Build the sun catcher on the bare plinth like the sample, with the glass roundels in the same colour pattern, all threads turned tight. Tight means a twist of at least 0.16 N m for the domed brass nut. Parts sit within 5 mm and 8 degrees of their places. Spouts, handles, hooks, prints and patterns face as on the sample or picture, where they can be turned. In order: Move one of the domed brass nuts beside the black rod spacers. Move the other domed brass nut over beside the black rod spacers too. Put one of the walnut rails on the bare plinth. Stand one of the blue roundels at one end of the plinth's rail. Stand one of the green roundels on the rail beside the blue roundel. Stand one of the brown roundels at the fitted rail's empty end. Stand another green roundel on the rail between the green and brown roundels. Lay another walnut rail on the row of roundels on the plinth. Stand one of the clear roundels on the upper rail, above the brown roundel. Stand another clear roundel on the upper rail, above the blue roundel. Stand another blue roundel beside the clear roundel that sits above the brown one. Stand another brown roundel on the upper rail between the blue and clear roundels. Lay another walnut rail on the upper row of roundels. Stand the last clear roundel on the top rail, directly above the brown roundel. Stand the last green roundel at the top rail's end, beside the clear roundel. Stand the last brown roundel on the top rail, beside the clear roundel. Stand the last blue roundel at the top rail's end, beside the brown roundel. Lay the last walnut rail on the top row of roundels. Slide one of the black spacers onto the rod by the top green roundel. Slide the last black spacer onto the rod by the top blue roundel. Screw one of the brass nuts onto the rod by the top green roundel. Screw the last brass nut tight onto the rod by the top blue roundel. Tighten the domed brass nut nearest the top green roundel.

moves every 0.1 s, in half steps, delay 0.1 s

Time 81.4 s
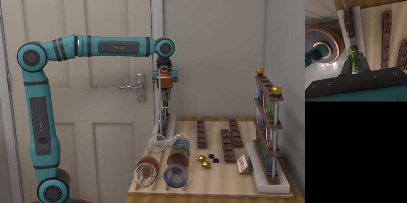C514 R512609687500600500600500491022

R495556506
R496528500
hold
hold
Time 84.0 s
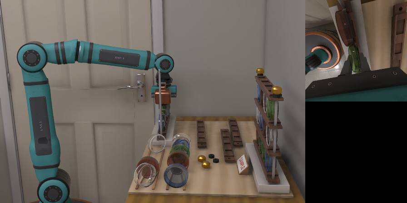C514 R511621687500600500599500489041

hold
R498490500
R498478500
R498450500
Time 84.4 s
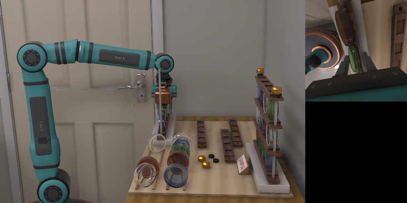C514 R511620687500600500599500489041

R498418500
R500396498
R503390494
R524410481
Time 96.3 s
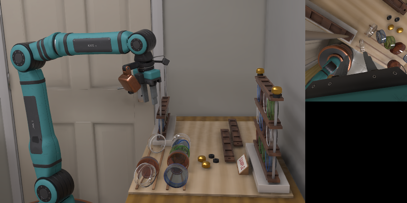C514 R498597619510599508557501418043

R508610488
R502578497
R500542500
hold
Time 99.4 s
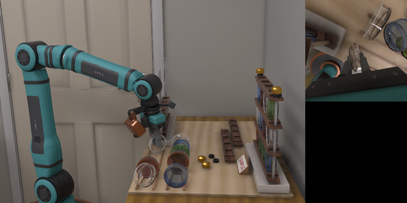C514 R500631617511599507553500415021

R496402502500496500500
R495364504500490500500
R490338508499482502500
R486326515498466503500
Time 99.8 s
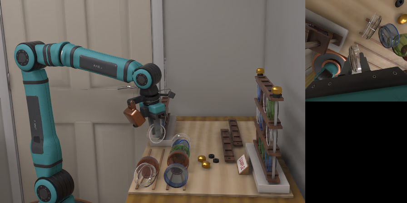C514 R500616617511599507556500417021

R477324523495446504500
R469338534494424505500
R461360543491402508500
R459392550488388508500
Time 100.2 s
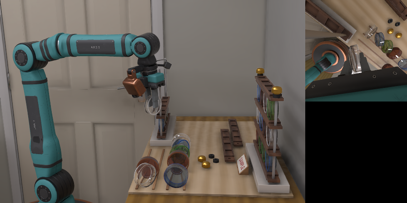C514 R497588620506600507578499438021

R460424556485380506500
R466450560484378503500
R472470565482378501500
R482484572480378496500
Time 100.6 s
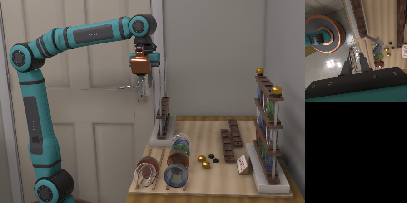C514 R491576629500600500600500500021

R493494582479380492500
R506502593479380486500
R517508601480380482500
R530516608482380478500
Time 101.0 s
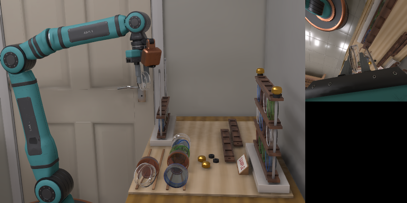C514 R490575643508599490577500564021

R539520617487380473500
R546526622492382471500
R550528625496382469500
R551528625501382468500
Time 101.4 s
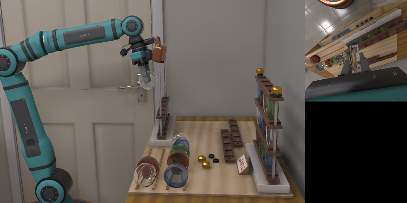C514 R496579661528596494520500598021

R551528623507380471500
R548528621511380473500
R545528619516380475500
R542528617518380477500
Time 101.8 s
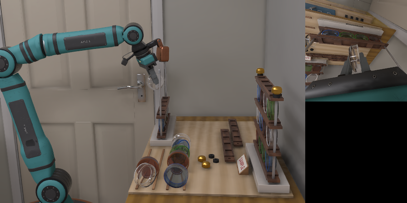C514 R505584681538590519454500589021

R539530614521380482500
R536532607522384487500
R530536596522394493500
R520536574519416494500
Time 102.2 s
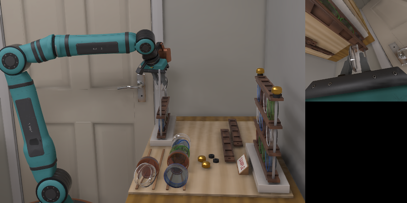C514 R511589699523584550409500541021

R513536546514446497500
R503528522508472500500
hold
hold
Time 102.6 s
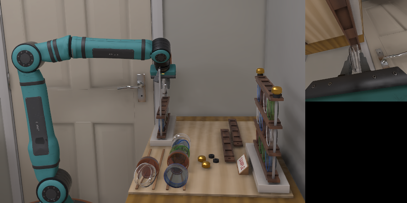C514 R513595707507580560401500511021

R500500500
hold
hold
hold
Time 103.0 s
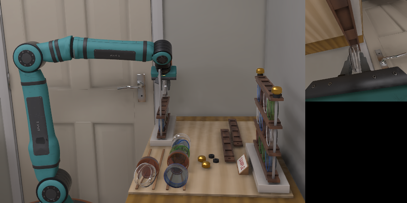C514 R513596707506580560401499511021

hold
R496496498
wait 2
R498506498
R498514498
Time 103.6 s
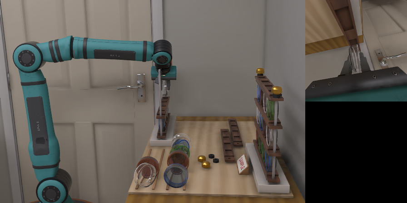C514 R513596707506579560401499511021

R498520498
R498520498500500498500
R498516500
R498512500
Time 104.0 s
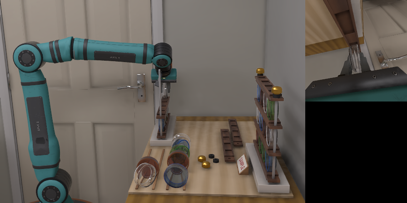C514 R513600707506579560401500511021

hold
hold
hold
hold
R496498498500500500514
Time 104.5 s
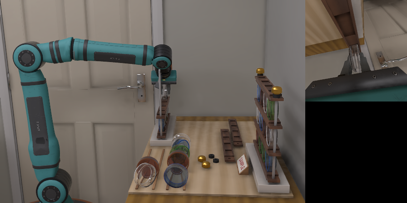C514 R513601707507580560401500511021

hold
hold
R498498500
R497490494
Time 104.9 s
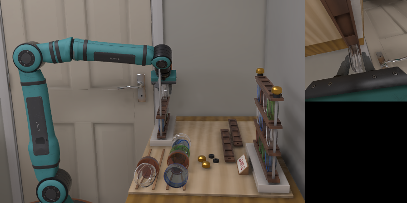C514 R513601707507580560401500511035

R496478484
R494454466
R492426445
R479418420498504500500
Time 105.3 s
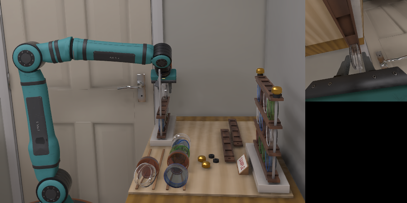C514 R513597704507580560401500511035

R458432394494508501500
R436462374486514502500
R418492359480520502500
R410516349477524505500
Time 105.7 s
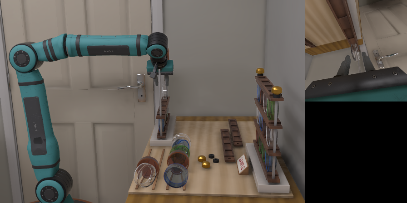C514 R506587687509582557401500516035

R410532343475526506500
R415542340475526507500
R424546336473528509500
R437546331474528510500
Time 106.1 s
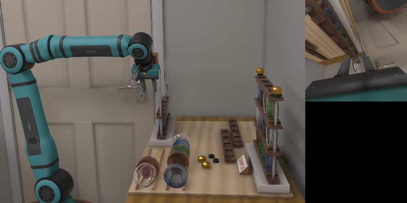C514 R493591662514588545404500530035

R452546324474528511500
R470542319475528512500
R486540317477526512500
R497538316477526513500
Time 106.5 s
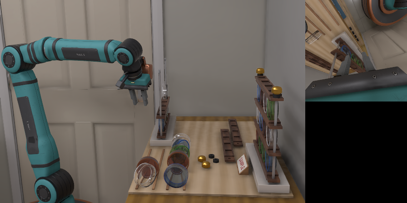C514 R485599633515594530410500544035

R506534315479524511500
R510532313479524512500
R513530314481524511500
R514530314482524512500
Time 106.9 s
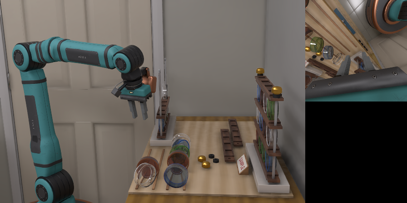C514 R486604603512598518417500556035

R515528313484524512500
R512528315484524512500
R510528316484524513500
R508530321485524513500
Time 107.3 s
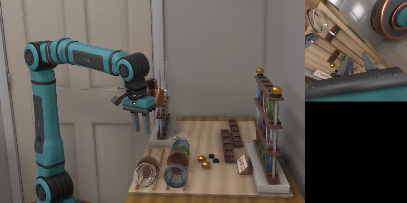C514 R489608573507599509426499567035

R507532329485522514500
R506532359487518510500
R504530399490512507500
R502524440
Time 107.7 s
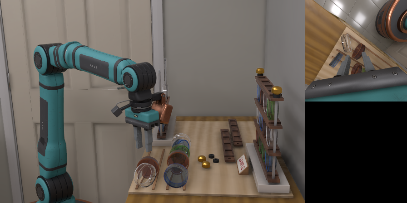C514 R490614547501600502434499575035

hold
hold
hold
hold
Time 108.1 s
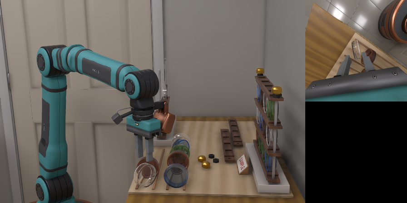C514 R490616541500600500436500576035

hold
hold
R499498504
R500498506
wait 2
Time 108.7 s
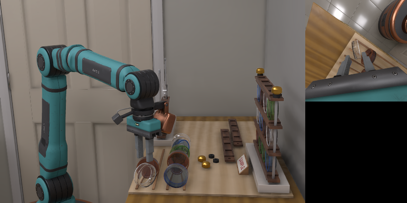C514 R490616542500600500436500576035

hold
R497514503500504500500
R497532503
R497556503500506500500
R499570502
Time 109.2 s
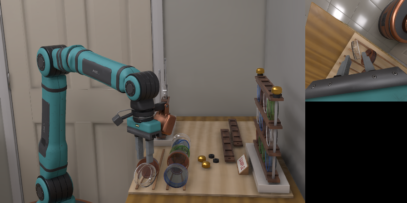C514 R490620542500600500437500577035

R497568503
R498556503
R499534504
hold
